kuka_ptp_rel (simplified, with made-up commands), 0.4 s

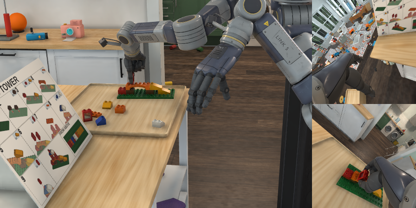R joints -37 79 99 92 -111 -60 64, 432 -387 74, 0 -1 -100, -32 -95 1, 13, tips 15 28 124, 15 68 125, 7 45 63, -10 42 56, -22 41 51. L joints 77 60 -51 131 50 -115 44, 369 345 231, 0 0 -100, -91 -42 -1, 96, tips 15 12 123, 21 -106 124, 4 -106 125, -13 -107 122, -28 -104 102. Torso joints 558. Base. Camera 714 1312 617, -20 -91 -36, -97 23 -4

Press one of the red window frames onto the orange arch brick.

R: PTP_REL {A1 0.25, A2 -1.05, A3 0.59, A4 -0.65, A5 0.76, A6 0.47, A7 0.48}
R: GRIP(0.3)
L: PTP_REL {A1 -0.15, A2 0.07, A3 -0.04, A4 -0.04, A5 -0.05, A6 -0.04, A7 0.12}
